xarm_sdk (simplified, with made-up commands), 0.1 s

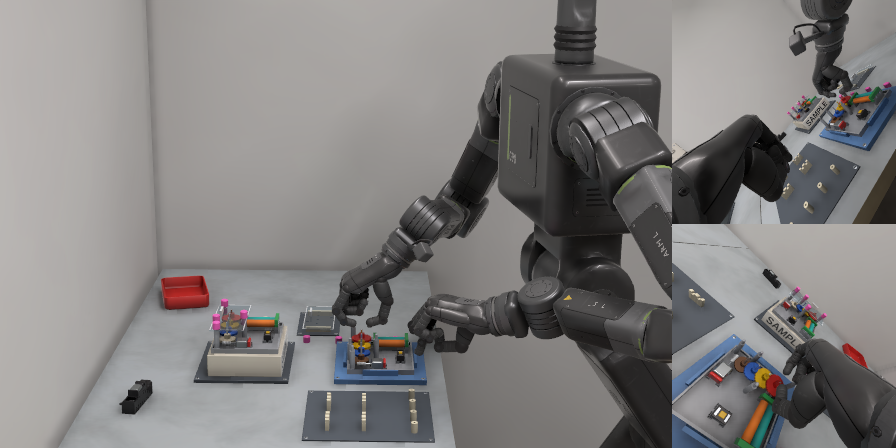R 306 -136 56, 5 0 -100, 100 -5 5, 7, tips 18 31 107, 18 62 108, 6 44 74, -10 40 66, -22 39 60. L 249 100 107, 52 -25 -82, -64 53 -56, 0, tips 21 -44 80, 17 -48 125, 6 -44 74, -10 -40 66, -22 -39 59. Base. Camera 614 1689 762, -14 -95 -27, -99 14 0
right.set_servo_cartesian([306.1, -136.2, 56.3, 177.1, 0.0, 87.0])
right.set_gripper_position(60)
right.move_thumb(17.6, 31.3, 106.8)
right.move_index(18.3, 62.5, 108.4)
right.move_middle(6.5, 43.5, 73.8)
right.move_ring(-9.9, 40.3, 65.9)
right.move_little(-21.6, 38.7, 59.9)
left.set_servo_cartesian([249.1, 100.2, 106.5, -145.5, 6.7, -125.2])
left.set_gripper_position(0)
left.move_thumb(21.0, -44.0, 80.4)
left.move_index(17.1, -48.2, 124.6)
left.move_middle(5.8, -43.8, 74.1)
left.move_ring(-10.0, -40.0, 65.7)
left.move_little(-22.2, -38.5, 59.4)
base.move(0.0, 0.0, 0.0)

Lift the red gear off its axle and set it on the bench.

right.set_servo_cartesian([306.5, -136.5, 53.1, 177.1, 0.0, 87.0])
right.move_thumb(17.6, 30.7, 106.7)
right.move_index(18.2, 62.5, 108.3)
right.move_middle(6.5, 43.5, 73.9)
right.move_ring(-9.9, 40.3, 65.6)
right.move_little(-21.2, 39.1, 59.5)
left.set_servo_cartesian([249.1, 100.4, 106.5, -145.5, 6.7, -125.2])
left.move_thumb(21.2, -44.3, 79.7)
left.move_index(16.7, -48.2, 125.0)
left.move_middle(5.8, -43.8, 74.0)
left.move_ring(-10.1, -40.1, 65.8)
left.move_little(-22.1, -38.5, 59.4)
